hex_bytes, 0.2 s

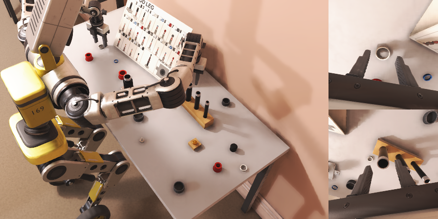R 108 1021 964, 0 100 0, 95 0 -31, 47. L -334 1152 1358, -1 100 0, 84 1 -54, 52. Base. Camera 1186, 0 78 62, 100 0 0

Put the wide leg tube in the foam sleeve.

8028018BF800800800920800800800800800800866800800800
